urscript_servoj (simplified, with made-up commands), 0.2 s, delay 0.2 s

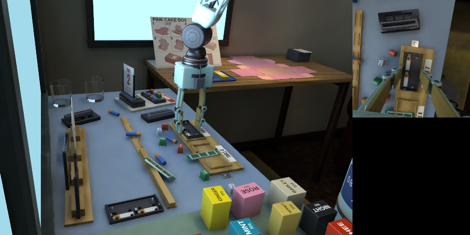R joints 26 41 117 0 22 45, 640 -298 898, 0 0 -100, -95 -32 0, 62. Torso joints 163. Base. Camera 771 754 1402, -7 -91 -41, -100 5 7
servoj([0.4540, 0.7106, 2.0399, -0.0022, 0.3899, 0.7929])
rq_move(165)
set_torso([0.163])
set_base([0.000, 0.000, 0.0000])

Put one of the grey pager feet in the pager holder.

servoj([0.4541, 0.7120, 2.0399, -0.0016, 0.3887, 0.7833])
rq_move(143)
